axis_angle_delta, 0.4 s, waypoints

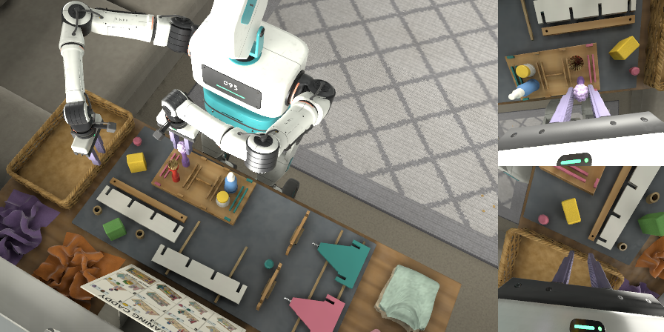R 460 -319 128, 0 0 -100, 96 29 0, 34. L 303 -91 148, 0 0 -100, 4 -100 0, 35. Base. Camera 904 443 1583, -40 -20 -89, -49 87 3

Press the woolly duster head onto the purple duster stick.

right position: 0.0 0.0 0.0
left position: 0.0 0.1 0.0; rotation: -0.99 -0.01 0.16 0.1; gripper: 5.0
base: 0.0 0.0 0.0
